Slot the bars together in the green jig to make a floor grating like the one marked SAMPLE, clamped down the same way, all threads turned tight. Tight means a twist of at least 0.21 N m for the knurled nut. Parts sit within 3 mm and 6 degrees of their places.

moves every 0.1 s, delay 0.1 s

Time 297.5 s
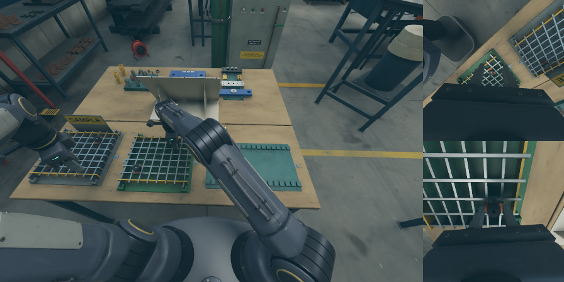C553 R456667370500600500483500599041e498579310 L391618314500600500431500572041e430531252

R501499499500447500500
R501499500500448500500
R501499499500447500500
R501499499500448500500
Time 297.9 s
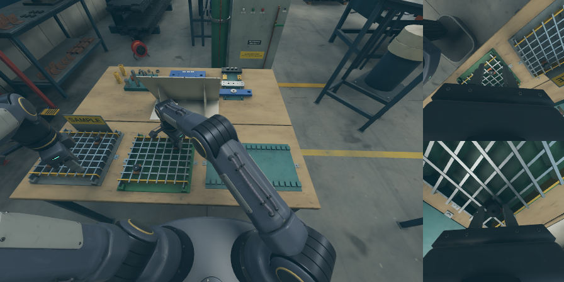C553 R455666370500600500413500549041e502578313 L391618314500600500431500572041e430531252

R501499499500448500500
R501499498500447500500
R501499499500448500500
R501499499501449500500
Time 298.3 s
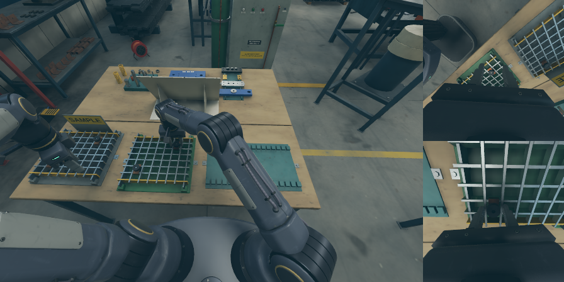C553 R456666370500600500404500473041e506579316 L391618314500600500431500572041e430531252

R501499499501448500500
R501499499500447499500
R501499499500447499500
R501500499500448500500
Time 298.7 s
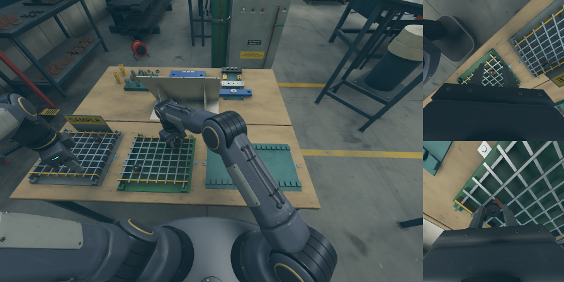C553 R456666370500600500450500413041e509579319 L391618314500600500431500572041e430531252

R501499499500447500500
R501499499500448500500
R501499499500448500500
R501499499501447500500
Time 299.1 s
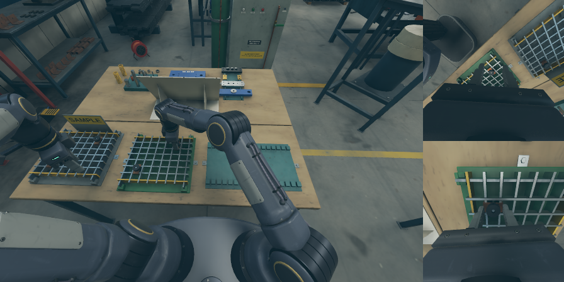C553 R456666370500600500517500401041e511580321 L391618314500600500431500572041e430531252

R501499499501447500500
R501499499500448500500
R501500499500448500500
R501500500500447500500
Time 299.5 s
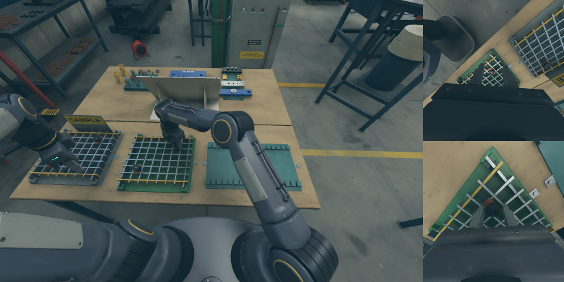C553 R456666370500600500587501451041e515582324 L391618314500600500431500572041e430531252

R501499499500448500500
R501499499501460500500
R501499499501480500500
R500499499500495500500
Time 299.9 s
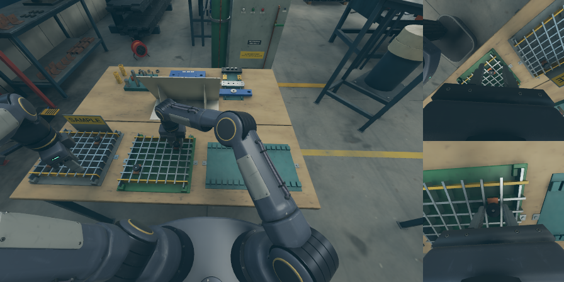C553 R456666370500600501600500504041e516584325 L391618314500600500431500572041e430531252

hold
R501499499500501500460
hold
R501499499
hold
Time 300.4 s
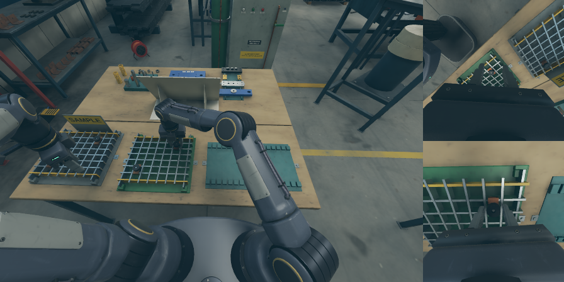C553 R456666370500600500600500505034e516584325 L391618314500600500431500572041e430531252

hold
hold
R501499499500512500500
R501500499500534500500
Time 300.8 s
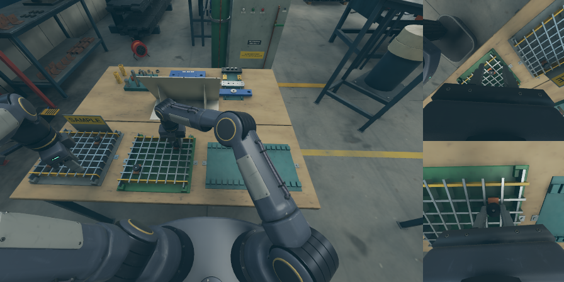C553 R456666370500600500600500499030e516584325 L391618314500600500431500572041e430531252

R501500499500549500500
R501500499500554500500
R501500499500555500500
R501500499500555500500
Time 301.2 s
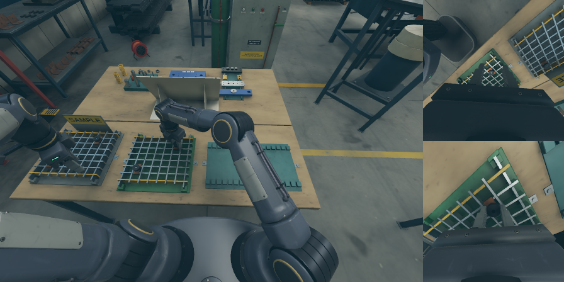C553 R456666370500600500571500429030e513582323 L391618314500600500431500572041e430531252

R501500499500554501500
R501500499500555500500
R501500499500555500500
R501500499500554500500
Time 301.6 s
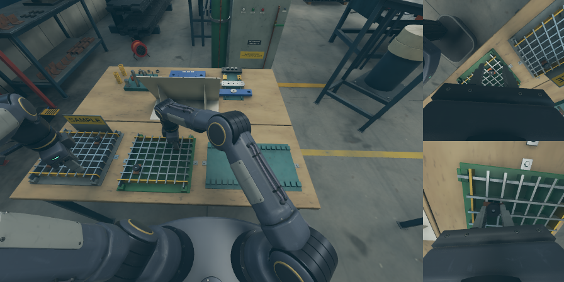C553 R455666370500600500497500400030e510580320 L391618314500600500431500572041e430531252

R501500499500554500500
R501500499500555500500
R501500498500554500500
R501500498500555500500
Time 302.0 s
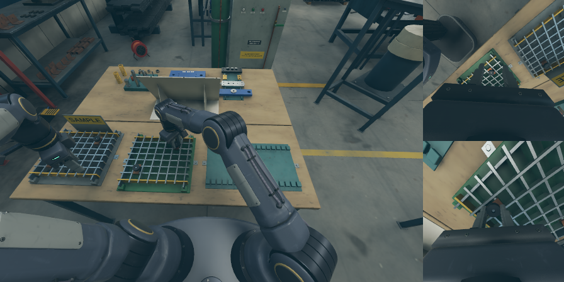C553 R456666370500600500433500426030e508579318 L391618314500600500431500572041e430531252

R501500498500555500500
R501499498500555501500
R501499498500555501500
R501499498500556501500
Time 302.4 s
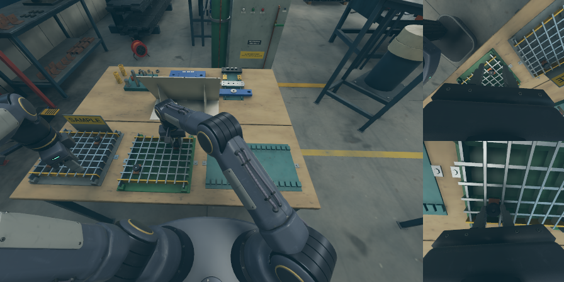C554 R456666370500600500400500509030e504578315 L391618314500600500431500572041e430531252

R501499498500555500500
R501499498500556500500
R501499498500555500500
R501499498500555501500
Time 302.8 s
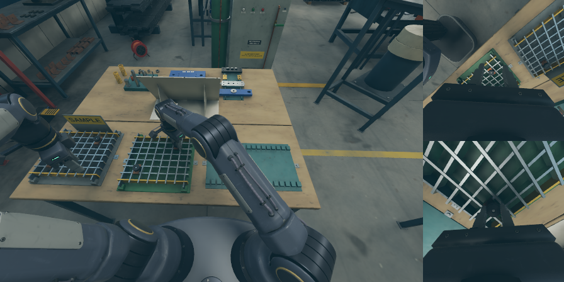C553 R456666370500600500438500579030e501579312 L391618314500600500431500572041e430531251

R501499499500543501500
R501499499500522500500
hold
R502499499501502500500
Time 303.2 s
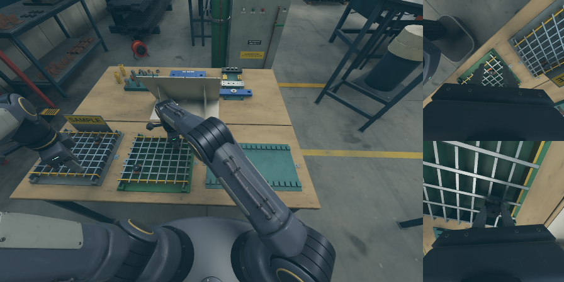C553 R455667370499600500472500596031e499579311 L391618314500600500431500572041e430531252

hold
hold
hold
R502500499500522500500
R502500499500541500500
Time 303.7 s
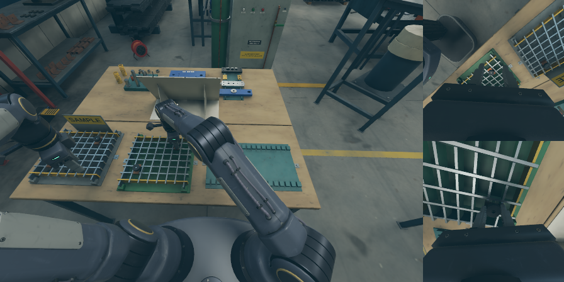C553 R456666370499600500476500597031e499579310 L391618314500600500431500572041e430531252

R501499498500531500500
R500499498500511500500
hold
hold
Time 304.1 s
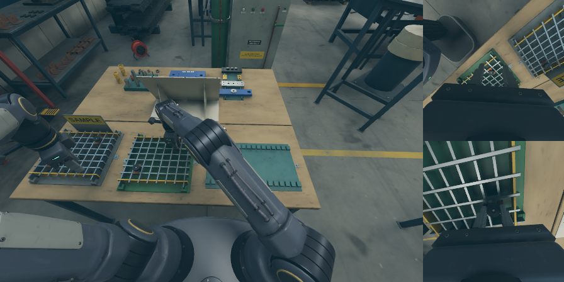C553 R456667370500600500512500599029e498579309 L391618314500600500431500572041e430531252

R501499499500514500500
R501499499500527500500
R501499499500533500500
R501499499500533500500
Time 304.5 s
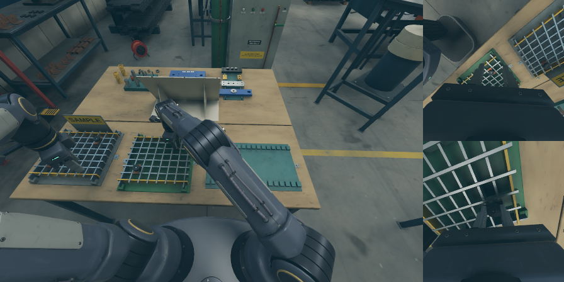C553 R456667370500600500535500594029e496579309 L391618314500600500431500572041e430531252

R501499499501522500500
hold
hold
hold
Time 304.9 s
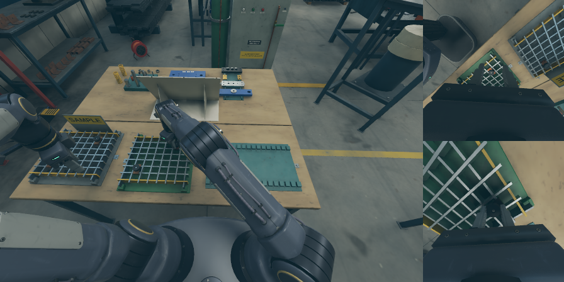C553 R456667370500600501556500583031e495579308 L391618314500600500431500572041e430531252

hold
hold
R501500499
hold
hold
R501500499500501500511
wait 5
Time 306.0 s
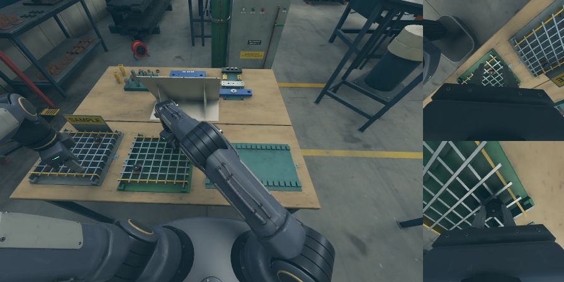C553 R456667370500600500557500582041e495580308 L391618314500600500431500572041e430531252

R501499499500489500500
R501499499500468500500
R501499499500452500500
R501499499500448500500
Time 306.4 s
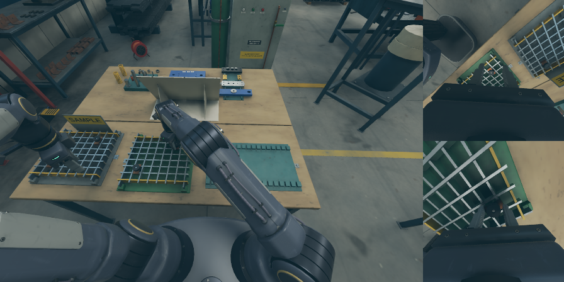C553 R456667370500600500537500593041e496579309 L391618314500600500431500572041e430531252

R501499499500448500500
R501499499500448500500
R500499499500448500500
R501499499500447500500
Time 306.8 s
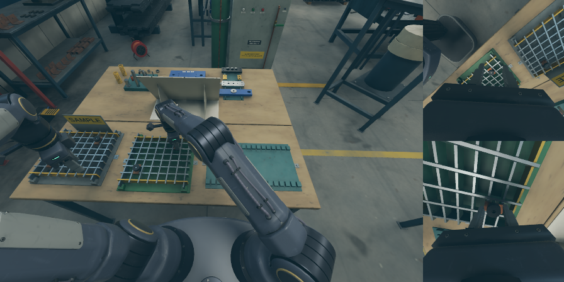C553 R456667370500600500452500588041e500579312 L391618314500600500431500572041e430531252

R501499499500460500500
R501499499500481500500
R501499499500495500500
hold
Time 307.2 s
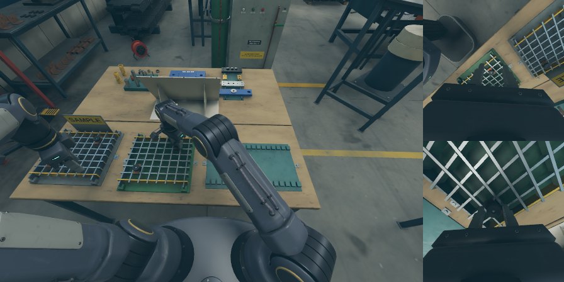C553 R456667370500600500418500557041e502579313 L391618314500600500431500572041e430531252

R501499499500500500460
hold
hold
hold
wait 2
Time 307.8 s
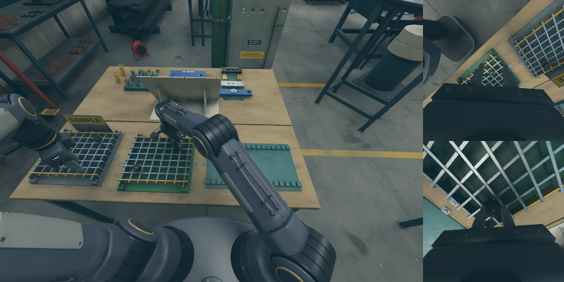C553 R456667370500600500418500557031e502579313 L391618314500600500431500572041e430531252

R501500499500509500500
R501500499500524500500
R501500499500535500500
R501499499500538501500
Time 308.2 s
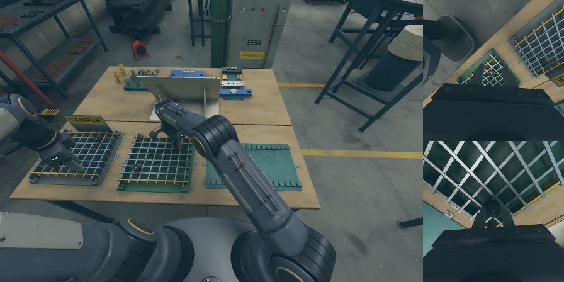C553 R456667370500600500432500573031e501579312 L391618314500600500431500572041e430531252

R501499499500531501500
R501499499501515500500
hold
R501499499500501500500
